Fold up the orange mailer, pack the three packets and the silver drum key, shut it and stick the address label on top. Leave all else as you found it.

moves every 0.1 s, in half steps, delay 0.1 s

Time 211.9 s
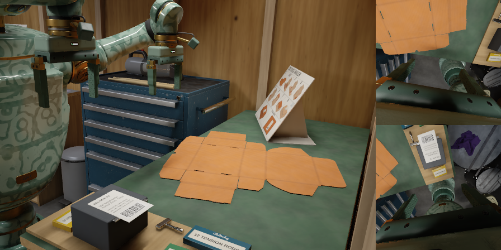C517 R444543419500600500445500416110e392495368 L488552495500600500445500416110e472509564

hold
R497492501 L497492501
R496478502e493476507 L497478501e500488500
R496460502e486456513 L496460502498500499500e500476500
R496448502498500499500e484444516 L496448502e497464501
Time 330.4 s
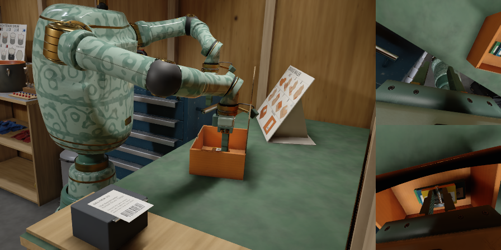C517 R535603510499600500482500402021e489533455 L526580584501600500483500401044e503503648

R499416502 L565414472500502500500
R497418505500500500510 L567414471
R495420511 L565418472499502502500
R494422520499502502514 L565418472
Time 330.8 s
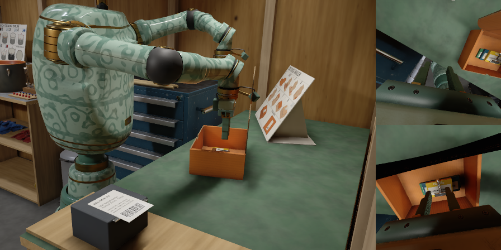C517 R535586510500600500482500402034e489523453 L540563578500600500482500402041e506495639

R490424525 L564418474
R489428526500500500500 L559422475
R490454518 L537450485
R495482507 L515480493
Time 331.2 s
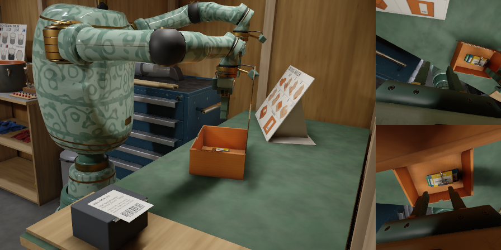C517 R533571515501600500482500402048e490513456 L553547573500600500482500402041e508489629

hold
hold
hold
R497488501e498478503 L497488501e498494503
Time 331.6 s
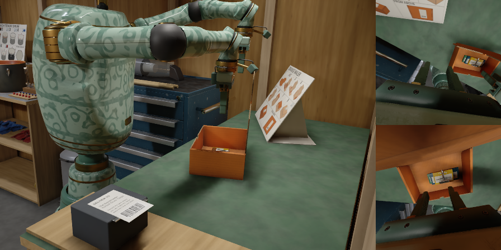C517 R533570515500600500482500402048e490513456 L554546573500600500482500402041e508489628

R499470502e493450507 L497472501498500499500e496484502
R499452502e489434509 L496454502e494472501
R497446501e487432508 L496446502e492464497
R498452499e490442508 L498452499e495466494
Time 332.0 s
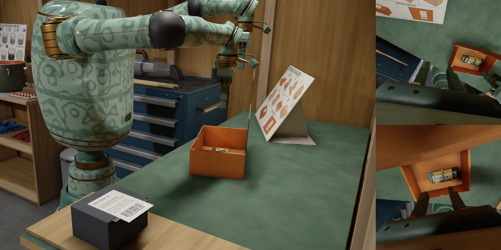C517 R533563515500600500482500402048e488501457 L553539573500600500482500402041e507484629

R498464499e491456506 L500464500e496472495
R500466500e491460506 L500468500e498472496
R500462500e493456507 L500462500e496468495
R500468500e493460507 L498468499e499474494
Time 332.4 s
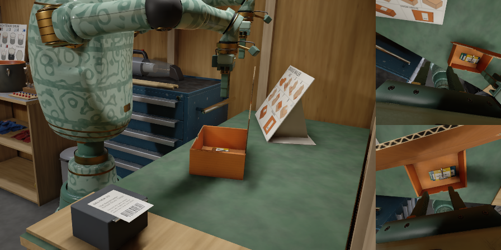C517 R533554515500600500482500402048e487491459 L553529573500600500482500402041e506477627

R500482500e495474507 L500484500e502486497
R500496500
hold
hold
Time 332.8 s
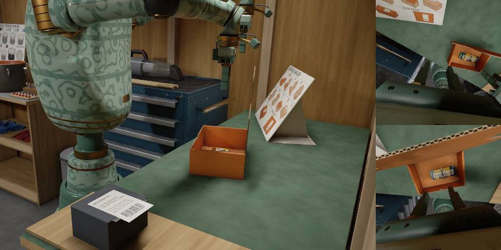C517 R533552515500600500482500402048e486488460 L554528573500600500482500402041e506476627

hold
hold
B499495498
B498485493
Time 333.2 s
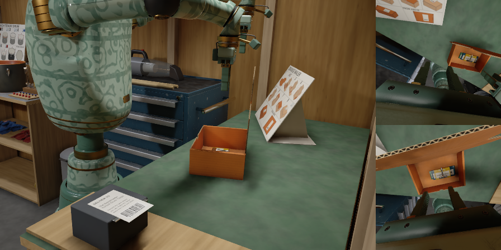C517 R533552515500600500482500402048e486488459 L554528573500600500482500402041e506475626

B496473487
B495463483
B494456480
B493454478
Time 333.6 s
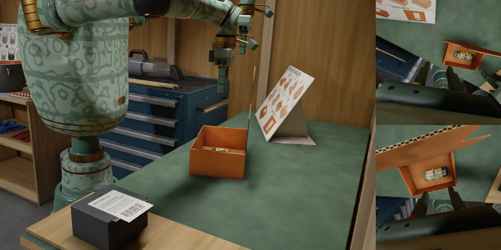C517 R527552498500600500478500402048e477488442 L550528555500600500478500402041e505475608

B493456479
L497498501 B495463483
B496473487
B498485493
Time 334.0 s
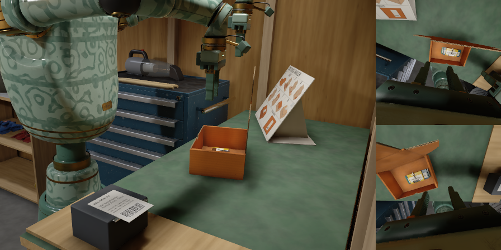C517 R518552475500600500472500404048e466488424 L545527531501600500473500404041e503475589

hold
hold
hold
hold
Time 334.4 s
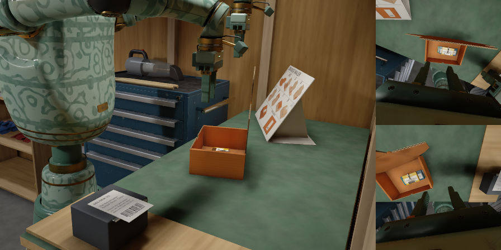C517 R518552473500600500472500404048e465488422 L544528529500600500472500404041e503475587

R510500492505478493500 L504498498497520498500
R523500492509454487500 L512498504493540495500
R531500490510444485500 L518500505491550496500
R530500489509444484500 L517500504491550496500
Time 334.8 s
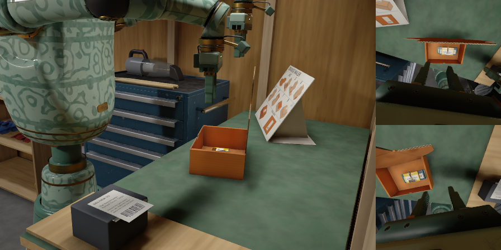C517 R522552472506600506498506400048e464493419 L546528529502600496451497413041e503479589

R529500486510446482500 L515498503490550493500
R530498489511446484500 L515498503490550493500
R530498489511444484500 L515498503491550496500
R530500489511444484500 L516500501491548496500
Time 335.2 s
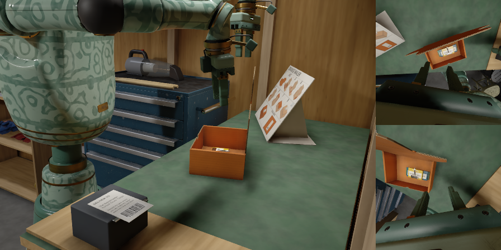C517 R528552469513598518539512408048e463500416 L550527529502599488422494437041e504484591

R531502487509446484500 L516500501490548493500
R531500487509444484500 L515500503490550493500
R528500491510444482500 L514498505491550496500
R528500491511446484500 L515498503491548496500
